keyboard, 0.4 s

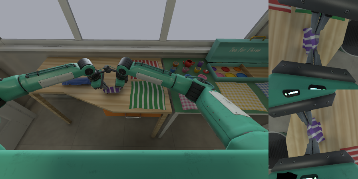R -116 555 460, -34 93 15, 0 -15 99, 3. L -193 564 455, 25 96 14, 0 15 -99, 4. Base. Head 0 52. Camera 1396, 0 79 61, 100 0 0

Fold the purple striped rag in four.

R> d1 f15 s21 i5 x1 L> f15 s20 i5 x3
